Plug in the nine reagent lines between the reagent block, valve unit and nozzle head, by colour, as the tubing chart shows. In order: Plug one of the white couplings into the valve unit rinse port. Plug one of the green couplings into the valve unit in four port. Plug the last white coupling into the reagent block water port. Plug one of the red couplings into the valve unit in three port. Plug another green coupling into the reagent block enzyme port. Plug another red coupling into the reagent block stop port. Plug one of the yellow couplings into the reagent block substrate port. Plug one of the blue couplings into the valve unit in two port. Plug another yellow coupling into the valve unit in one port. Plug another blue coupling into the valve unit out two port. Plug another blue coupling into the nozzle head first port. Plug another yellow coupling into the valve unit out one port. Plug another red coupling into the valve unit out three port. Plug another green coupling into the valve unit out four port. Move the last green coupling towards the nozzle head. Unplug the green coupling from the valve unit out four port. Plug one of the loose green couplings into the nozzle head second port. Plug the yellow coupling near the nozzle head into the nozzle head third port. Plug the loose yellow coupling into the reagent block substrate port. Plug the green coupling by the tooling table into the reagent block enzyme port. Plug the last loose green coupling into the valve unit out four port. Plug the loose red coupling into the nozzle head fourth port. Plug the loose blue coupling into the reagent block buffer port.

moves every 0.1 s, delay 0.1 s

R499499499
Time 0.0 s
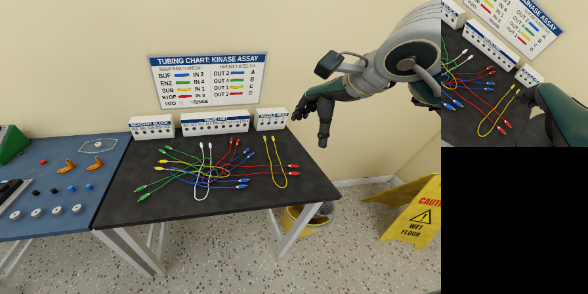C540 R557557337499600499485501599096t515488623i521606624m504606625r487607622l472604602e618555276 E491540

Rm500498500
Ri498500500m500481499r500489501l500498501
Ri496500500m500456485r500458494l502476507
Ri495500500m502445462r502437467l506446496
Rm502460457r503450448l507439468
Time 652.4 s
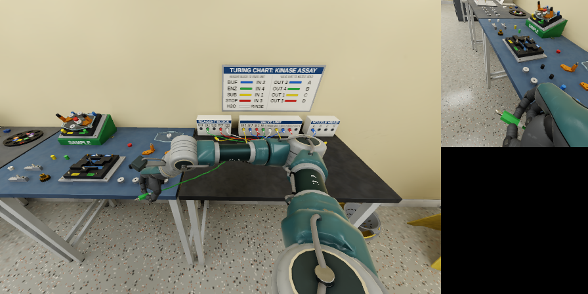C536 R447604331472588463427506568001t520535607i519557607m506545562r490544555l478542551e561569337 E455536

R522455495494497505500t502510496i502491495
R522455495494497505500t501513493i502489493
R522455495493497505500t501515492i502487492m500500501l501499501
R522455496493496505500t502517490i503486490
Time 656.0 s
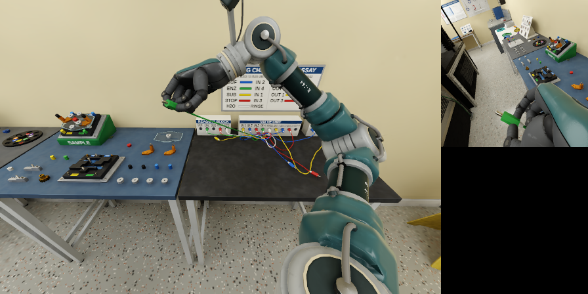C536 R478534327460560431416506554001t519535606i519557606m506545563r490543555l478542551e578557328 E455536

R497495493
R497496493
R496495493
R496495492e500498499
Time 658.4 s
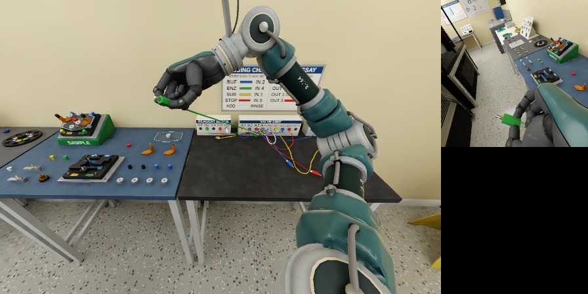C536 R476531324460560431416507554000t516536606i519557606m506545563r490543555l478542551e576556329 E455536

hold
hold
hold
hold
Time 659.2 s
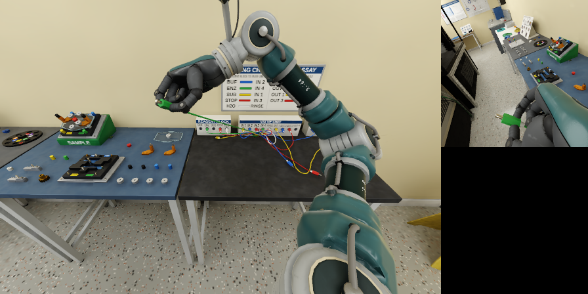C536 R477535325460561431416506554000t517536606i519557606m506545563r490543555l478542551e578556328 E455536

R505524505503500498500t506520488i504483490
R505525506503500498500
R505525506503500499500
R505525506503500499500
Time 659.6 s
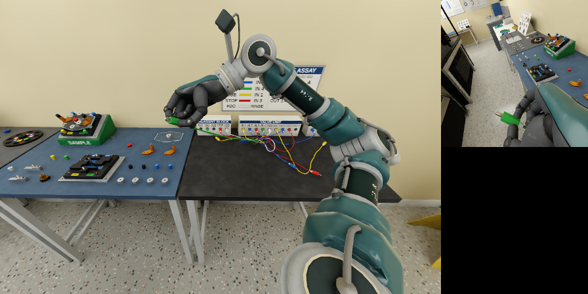C536 R479545328462565434416506554001t519535606i519557606m506545563r490543555l478542551e584557324 E455536

R505526506503501498500
R506528508504503497500
R509531510505507496500t502518489i503484490
R513535515507515495500t501514492i502488493m500500499l500500499
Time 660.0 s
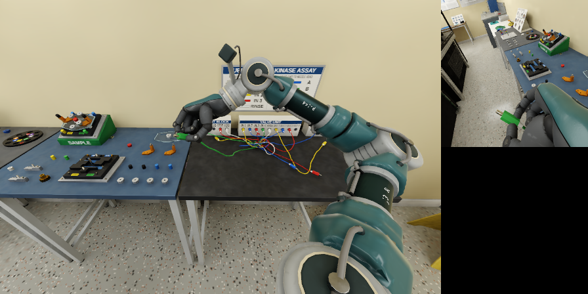C536 R482558332461569439419506558001t520535606i519557606m506545563r490543555l478542551e590556318 E455536

R516539520509522493500t501509495i502492496
R518541522509526491500t501510495i500491495e521492472
R518542523509528489500t502512493i499489493l501500500e515490477
R518541524508528488500t502515492i501487492e509488484
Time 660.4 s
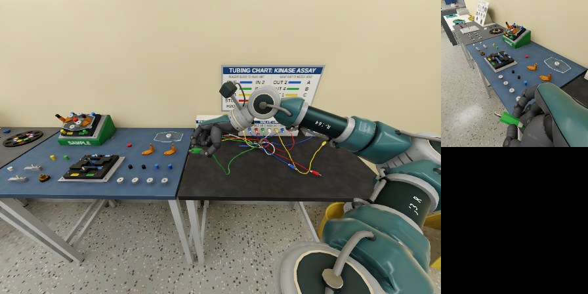C536 R488576343454581464446506584001t519535607i519557606m506545562r490543555l478542550e598552307 E455536

R518541523507528488500t502517490i502486491m500500501e503490492
R517541523505528487500t502519489i503485491
R516540523504529487500t502521487i503483489
R512534519503530490500
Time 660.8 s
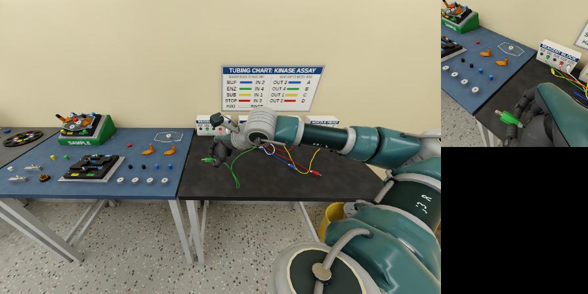C536 R497594355460591488485506599001t520535606i519557606m506545563r490543555l478542550e598549308 E455536

R508527514502530493500i503483489
R506522510500530494500
R504519509499529495500
R503515507499524496500
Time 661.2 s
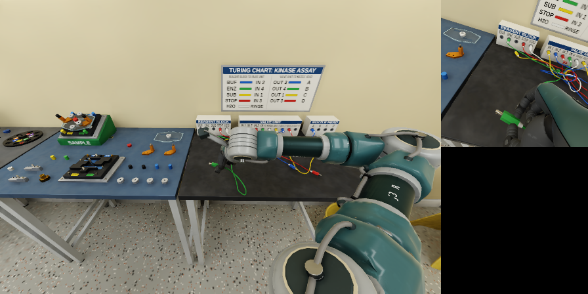C536 R500605361467594504528505596000t519536606i519557606m506545563r490543555l478542550e591555318 E455536

R502511504500518497500
R501505501500510498500t502518489i503484490
Rt501514492i502488493m500500499
R500499499500501500500t501509495i502492496
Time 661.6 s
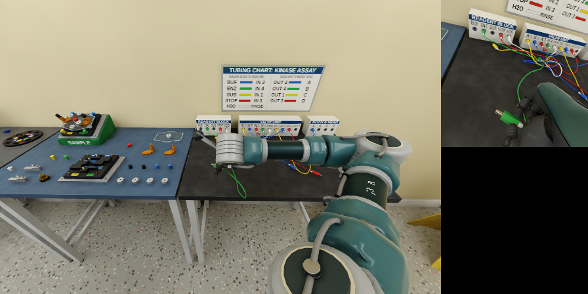C536 R501608362471595509543505590001t519535606i520557607m506545563r490543555l478542550e586558322 E455536

Rt501509496i500492496
hold
hold
hold
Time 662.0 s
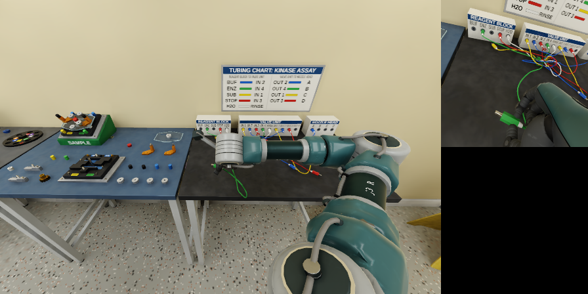C536 R501608362471595509544505590001t519535607i519557607m506545562r490543555l478542550e586558322 E455536

hold
hold
R500499499
hold
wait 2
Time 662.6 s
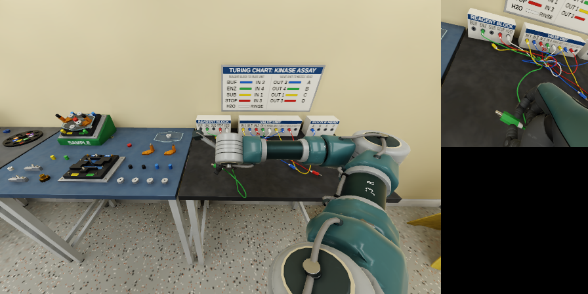C536 R501608362471595509544505590001t519534607i519557607m506545562r490543555l478542550e586558322 E455536

B501498498
B503493493
B505486487
B508479480
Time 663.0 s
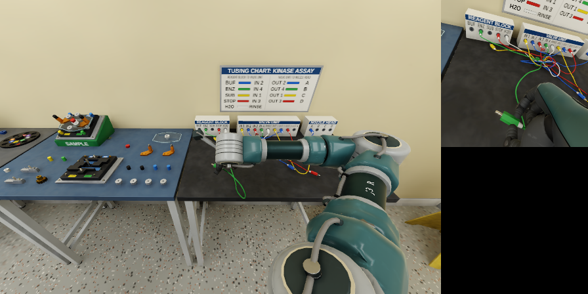C536 R501607363471595510544504590001t519534607i519557607m506545562r490543555l478542550e587558323 E455536

B511472473
B513466467
B514461462
B515457458
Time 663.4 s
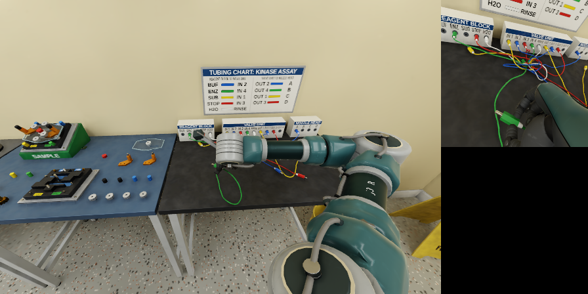C536 R502608363471595509544505590001t519534607i519557607m506545562r490543555l478542550e587558322 E455536

B517454455
B518452453
B518451452
B517451453
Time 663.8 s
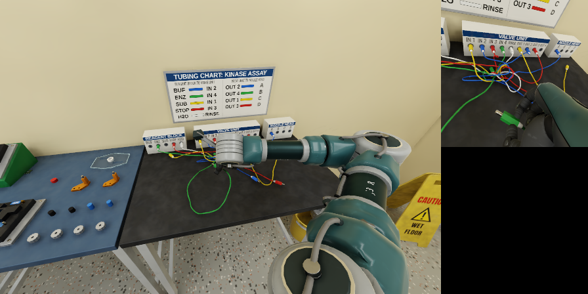C536 R501608363471595509544505590001t519534607i519557607m506545562r490543555l478542550e586558322 E455536

B517452454
Rt500510494m500500501 B516455456
B515459460
B513464465
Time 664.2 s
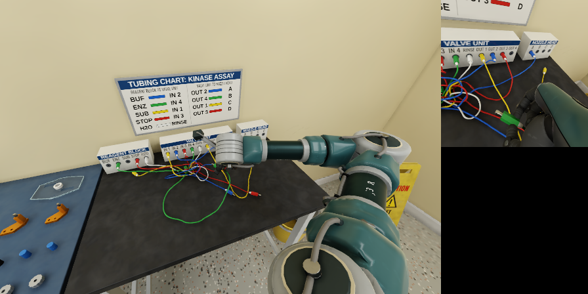C536 R501608362470595509544505590001t519535607i519557607m506545562r490543555l478542550e586558322 E455536

B511469470
B509475475
B507481482
B505489489
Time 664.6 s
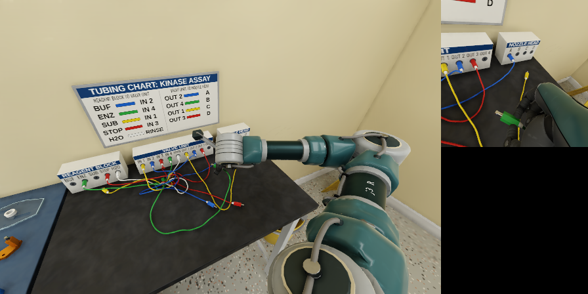C536 R501608362470595509544505590001t519535607i519557607m506545563r490543555l478542550e586558322 E455536

hold
hold
hold
hold
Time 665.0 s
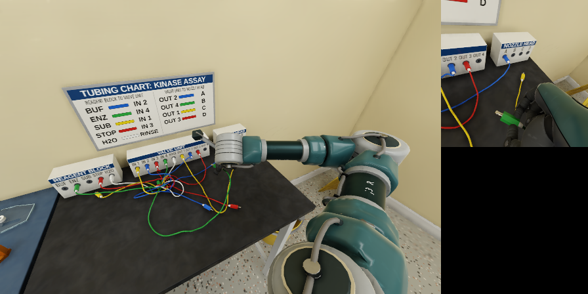C536 R501607362470595510544504590001t519535607i519557607m506545563r490543555l478542550e586559322 E455536

hold
hold
hold
hold
E503501
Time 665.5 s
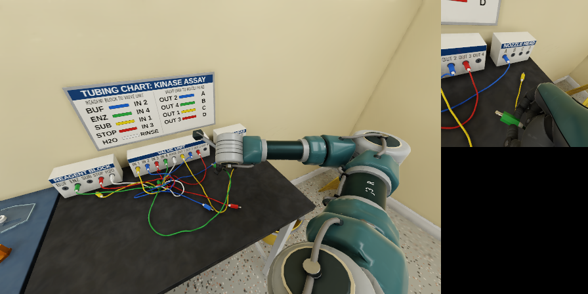C536 R501608362471595509544505590001t519535607i519557607m506545563r490543555l478542550e586558322 E455536

E521507
E551516
E583527
E601532
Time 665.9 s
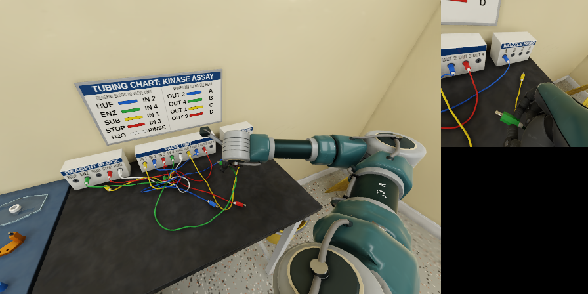C538 R517607362472595513554505584001t519535607i519557607m506545563r490543555l478542550e596558312 E462538

E598532
E574524
hold
hold
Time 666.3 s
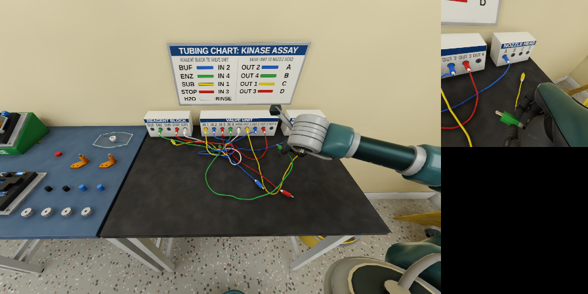C545 R565604348479595522581505558001t519535607i519557607m506545563r490543555l478542550e620555272 E484545

hold
hold
hold
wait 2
R510500506494505499500
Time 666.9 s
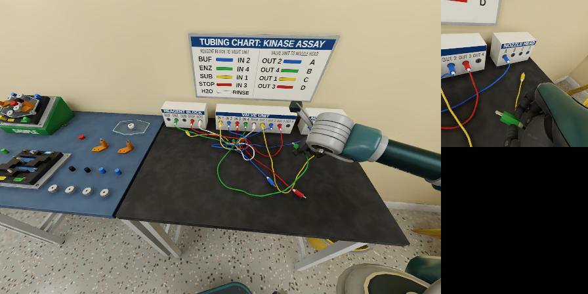C546 R570604346480595523584505555001t519535607i519557607m506545563r490543555l478542550e622555267 E486546

R522500515489510498500
R533503524486515500500
R542508529487520502500
R547512531493523506500
